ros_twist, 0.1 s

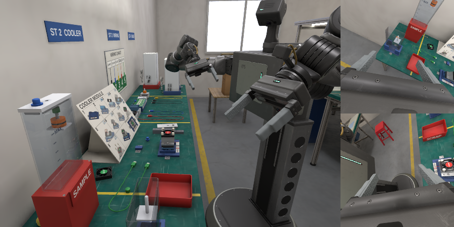R 333 -59 309, -14 76 -64, 96 -6 -29, 110. L 455 468 333, 78 4 -63, 2 -100 -3, 110. Base. Camera 702 826 506, -21 -91 -35, -97 22 -1

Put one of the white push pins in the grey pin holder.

right_twist: {linear: {x: 0.000, y: 0.000, z: 0.000}, angular: {x: 0.00, y: 0.00, z: 0.00}}
right_gripper: {position: 0.110}
left_twist: {linear: {x: 0.000, y: 0.000, z: 0.000}, angular: {x: 0.00, y: 0.00, z: 0.00}}
left_gripper: {position: 0.110}
cmd_vel: {linear: {x: 0.000, y: 0.000}, angular: {z: 0.00}}
